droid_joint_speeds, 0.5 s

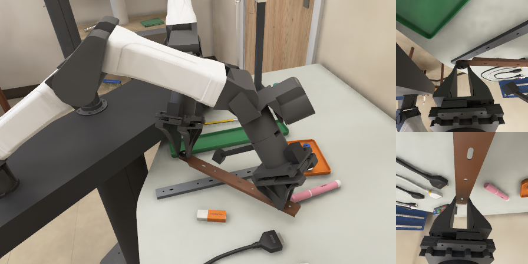R joints 40 59 56 37 111 33, 528 36 58, 57 0 -82, -2 100 -1, 26. L joints 48 9 135 4 76 -21, 277 26 69, 18 -54 -82, 95 30 1, 24. Camera 688 -361 544, -54 59 -60, 77 63 -8

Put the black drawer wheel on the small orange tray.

[0.00, 0.00, 0.00, 0.01, 0.00, 0.01, 0.79, 0.00, -0.14, -0.10, 0.22, 0.00, 0.00, 0.82]
